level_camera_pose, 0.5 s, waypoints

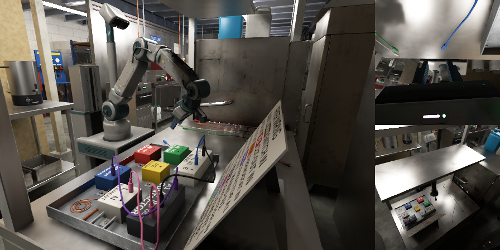R -47 247 874, -39 75 54, -60 24 -76, 40. Base. Camera 356, 0 28 96, 100 -1 0
R488562469461575554440524424040 B500500500

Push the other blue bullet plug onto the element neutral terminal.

R481576474440560553434502425040
